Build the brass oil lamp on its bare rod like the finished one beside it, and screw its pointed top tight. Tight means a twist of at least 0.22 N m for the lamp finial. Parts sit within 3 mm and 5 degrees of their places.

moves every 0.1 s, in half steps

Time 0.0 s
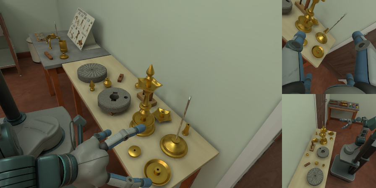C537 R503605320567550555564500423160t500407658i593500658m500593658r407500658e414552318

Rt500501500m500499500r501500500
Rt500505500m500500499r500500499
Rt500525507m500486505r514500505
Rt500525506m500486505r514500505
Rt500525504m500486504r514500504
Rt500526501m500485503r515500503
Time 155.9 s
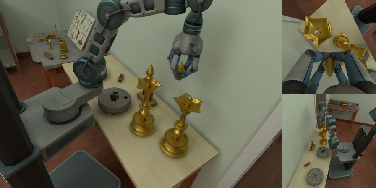C537 R551582395499600500429499571013t500486656i514500657m500518656r483500656e483537416

R554520413499470499500m498471481r526501484
R548518421501474499500m498471481r526501484
R536512443501480499500t499520488m498471481r526501484
R522506466499488499500t499520488m498471481r526501484
R510500484499494499500t499520488i469501479m498471481r526501484
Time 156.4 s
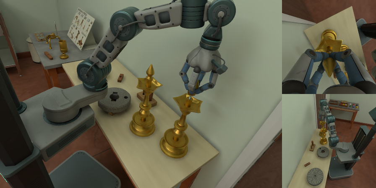C537 R561586380499600500418500557013t500486656i514500657m500518656r483500656e496542405

R501500496t499520488i469501479m498470481r526501484
Rt499520488i469501479m498470481
Rt499520488i469501479m498470481
Rt499520488i469501479m498470481
Rt499520488i469501479m498470481r526501485
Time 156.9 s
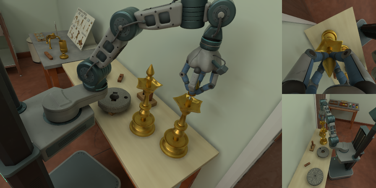C537 R561586380500600500417500556013t500486656i514500657m500518656r483500656e496542404

R500502500t499520488i469501479m498470481r526501485
R500508500t499520488i469501479m497470481r526501485
R500512500t499520488i470501479m497470481r526501484
R499514499t499520488i470501479m497470481r526501484
R499514501t499520488i470501479m497470481
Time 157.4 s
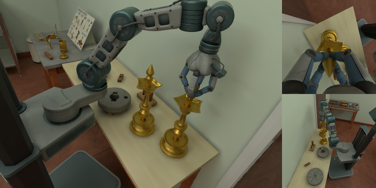C537 R560589380500600500418500557013t500486656i514500657m500518656r482500656e496542405

R499512501t499520488i470501479m497470481
R501512501t499520488i470501479m497470481r526501485
Rt499520488i470501479m497470481r526501485
R504504501t499520488i470501479m497470481r526501485
Rt499520488i470501479m497470481r526501485
Rt499520488i470501479m497470481r526501485
Rt499520488i470501479m497470480r526501484
Rt499520488i470501479m497470481r526501485
Rt499520488i470501479m497470481r526501485
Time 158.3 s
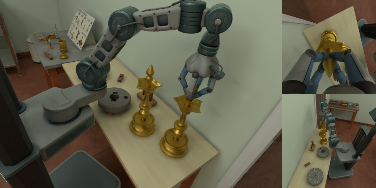C537 R560590380500600500418500557013t500487656i514500656m500519656r483500656e495542405

Rt499520488i470501479m497470480r526501484e497488497
Rt499520488i470501479m497470480r526501484e493480493
Rt499520488i470501479m497470480r526501484e493480490
R503504503500528500500t499520488i470501479m497470480r526501484
R501504501500572500500t499520488i470501479m497470480r526501484
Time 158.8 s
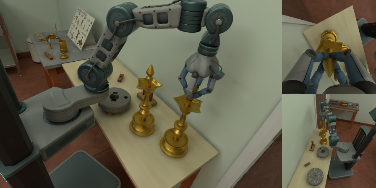C537 R560590380500600500422500562013t500487656i514500656m500519656r483500656e494539404

R501504501500604500500t499520488i470501479m497470480r526501484
R501504501500614500500t499520488i470501479m497470480r526501484
R500504503500614500500t499520488i470501479m497470480r526501485e503504506
R501504504499614501500t499520488i470501479m497470480r526501484
R501504504499616501500t499520488i470501479m497470480r526501484
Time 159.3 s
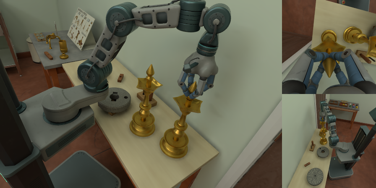C537 R559590380500600500508500600013t500487656i514500656m500518656r483500656e493539404

R501504504500614500500t499520487i470501479m497470480r526501484
R504504504500614500500t499520488i470501479m497470480r526501484
R504504504500616500500t499520488i470501479m497470480r526501484
R504504504500616500500t499520488i470501479m497470480r526501484
R504504504500614500500t499520488i470501479m497470480r526501484e504504504
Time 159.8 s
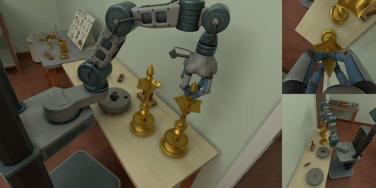C537 R559590380500600500589500545013t500487656i514500656m500518656r482500656e493538405

R506504503499614501500t499520488i470501479m497470480r526501484
R506504503499614501500t499520488i470501480m497470480r526501485
R506504503500616500500t499520488i470501480m496470480r526501485
R506504503500616500500t499520488i470501480m496470480r526501485
R507504501500614500500t499520488i471501480m496470480r526501485
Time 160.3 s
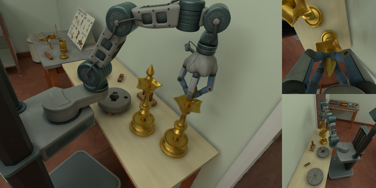C537 R560590381500600500585500447013t500487656i514500656m500518656r482500657e493539405

R507504501500614500500t499520488i471501480m496470480r526501485
R507504501500616500500t499520488i471501480m496470480r526501485
R506504500500616500500t499520488i471501480m496470480r526501485
R506504500500614500500t499520488i471501480m496470480r526501485e506502500
R506504500499614501500t499520488i471501480m496470480r526501485
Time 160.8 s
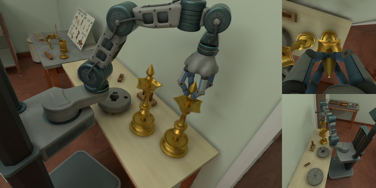C537 R560591381500600500498500400013t500487656i514500656m500518656r482500657e494539405

R504504499499614501500t499520488i471501480m496470480r526501485
R504504499500614500500t499520488i471501480m496470480r527501484
R504504499500616500500t499520488i471501480m496470480r526501484e503506503
R504504499500616500500t499520488i471501480m496470480r526501484
R503504500499614501500t499520488i471501480m496470480r527501484
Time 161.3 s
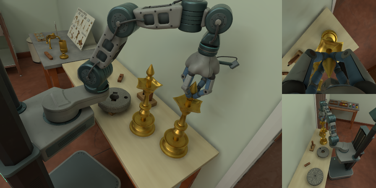C537 R561591380500600501414500450013t500487656i514500656m500519656r482500657e495539404

R501504499499614501500t499520488i471501480m496470480r527501484
R503504500500592500500t499520488i471501480m496470480r527501484
R503504500499558499500t499520488i471501480m496470480r526501484
R501504501500532500500t499520488i471501480m496470480r527501484
R501504501500524500500t499520488i471501480m496470480r527502484
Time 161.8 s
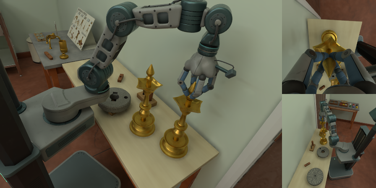C537 R560591380500600500401500515013t500487656i514500656m500519656r482500657e494538404

R503504503500524500500t499520488i471501480m496470480r527502484
R506504503500524500500t499520488i471501480m496470480r527502484e498488490
R504504501499522501500t499520488i471502480m496470480r527502484e494478475
R501504501499522501500t499519488i471502480m496469480r526502484e494484477
R501504501500524500500t499519488i471502481m496469480r525502485
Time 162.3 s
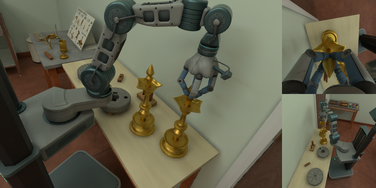C537 R560591380500600500406500535013t500487656i514500656m500519656r483500657e492535400

R503504503500524500500t499519488i471502481m496470480r525502485e507502496
R503504503500516500500t499520488i471502480m496470479r526502484
Rt499520488i471502481m496470480r527502484
Rt499519488i472502481m496469480r525502485
Rt499519488i471502481m496470480r526502484
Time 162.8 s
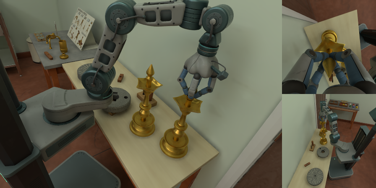C537 R560591380500600500411500546013t500487656i514500656m500519656r483500657e493535400

Rt499519488i471502481m496470480r526502485
R503506503t499513493i481501489m497479488r517501491
Rt500503499i495500498m499495498r504500499
Rt500498500i502500500m500502500r498500500
Rt500497500i503500500m500503500r496500500
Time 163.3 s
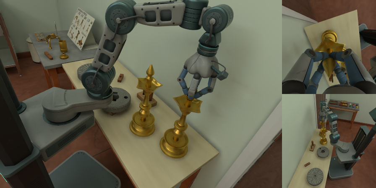C537 R560591380501600500411500546017t500485656i516500657m500521656r481500657e493535400

Rt500492500i508500500m500506500r493500500
Rt500485500i515500500m500513500r487500500
Rt500484501i517500501m500515501r486500501
Rt500492501i515500501m500511501r494500501
R500498500500498500500t500499501i504500501m500500501r500500501
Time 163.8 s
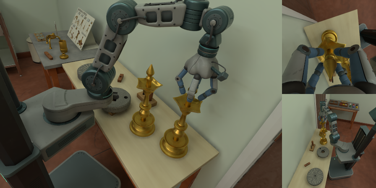C537 R561591380500600500411500546047t500469657i533500657m500535657r468500658e494536400

R500498503500486500500i498500500m500495500r503500500
R499500504500466500500i496500500m500495500
R497500503500432500500i497500500m500497500
R499500501500402500500e500498500
R500500500500388500500
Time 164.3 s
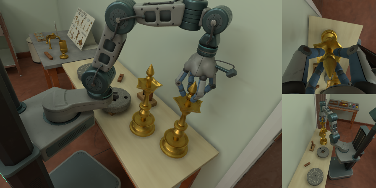C537 R560591381500600500400500491040t500471658i530500657m500530657r470500657e493535400

R500500500500386500500e497502506
R499502499500386500500
R500500500500386500500
R501500499501386501500e497500492
R501498499501386501500e501504499
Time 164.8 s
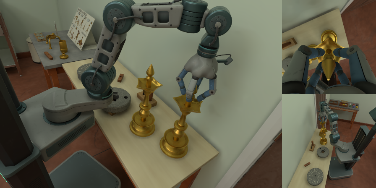C537 R560592380499600500457500410040t500471658i530500657m500530657r470500657e491535399

R500500503500386500500e504504501
R499502501500386500500
R499504499500388500500
R500504500501388499500
R500504500501386499500
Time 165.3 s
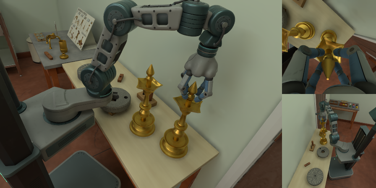C537 R561592381500600500556500417040t500471658i530500657m500530657r470500657e493536398

R499504499500386500500
R500506500501388501500
R500506503501388501500e513500463
R500504497501388501500
R499504499501386501500
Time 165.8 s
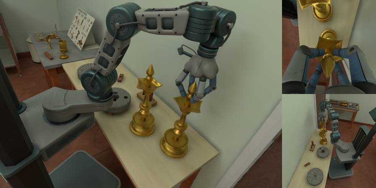C537 R561592380500600500600500505040t500471658i530500657m500530657r470500657e496536391

R497504503501386501500
R497504500503388500500
R499504499503388500500
R500502500500386500500
R500502500500386500500
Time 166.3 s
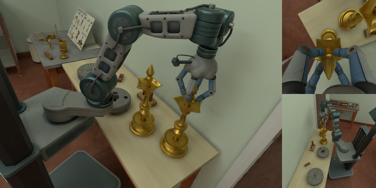C537 R560593381500600500546500589040t500471658i530500657m500530657r470500657e498537383

R500504500500388500500
R499502499501388501500
R500502500501386501500
R499502501501386499500
R500502500501386499500
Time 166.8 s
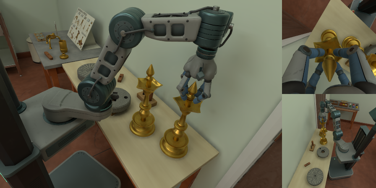C537 R560594381500600500448500585040t500471658i530500657m500530657r470500657e499537378

R501500499500386500500
R500500500500386500500
R499500501500386500500
R500502500500386500500
R500500500500386500500
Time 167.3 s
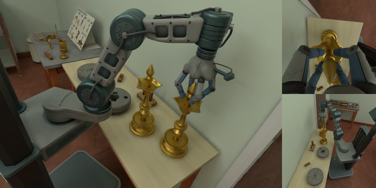C537 R560594380500600500400500499040t500471658i530500657m500530657r470500657e500538376

R500500500500400500500
R500500500500442500500
R500500500500480500500
hold
hold
Rt500505500i495500500m500496500r505500500
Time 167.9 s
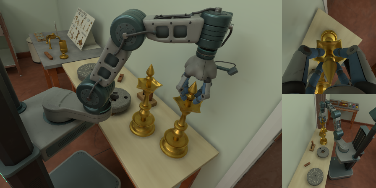C537 R560594380500600499407500463040t500471658i530500657m500530657r470500657e500538376

hold
Rt500505500m500495500r505500500
Rt500505500i495500500m500495500r505500500
Rt500505500i495500500m500495500r505500500
Rt500505500m500501500r505500500
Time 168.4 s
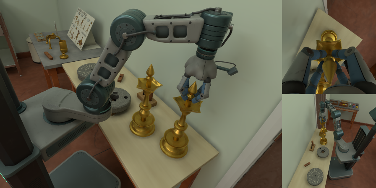C537 R560594380500600500407500463028t500478658i523500658m500525658r477500658e500538376

Rt500501499i498500499m500498499r502500499
Rt500506496i491500495m500489495r510500495
Rt500510494i483500491m500481491r517500491
Rt500513494i480500490m500479490r520500490
R500498500501512499500
R500498500501552499500e494498494
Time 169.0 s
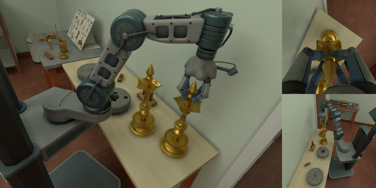C537 R560594380500600500406500466024t500480657i522500657m500523657r479500657e500538376

R500498500500590500500t500511495
R500500500500608500500
R501500501500610500500
R501498501500610500500
R500500503500610500500e499498496
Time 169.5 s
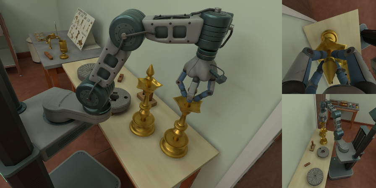C537 R560594380500600500416500554024t500480657i522500657m500523657r479500657e500538375

R500500503500610500500
R500500503500610500500
R501500504500610500500
R501500504500610500500
R501500504500610500500
